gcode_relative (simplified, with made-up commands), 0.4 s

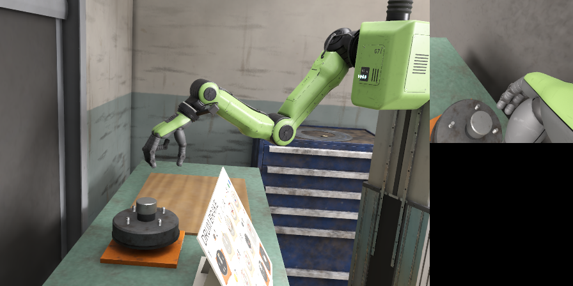R 658 -181 1072, 2 0 -100, 100 -8 2, 59, tips 15 9 125, 24 84 125, 7 84 125, -10 40 66. Base. Camera 1046 830 1380, -46 -86 -22, -89 46 6

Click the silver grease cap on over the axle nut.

G91 G1 X-14.3 Y0.2 Z8.1 A0.0 B0.0 C0.0 S59.4
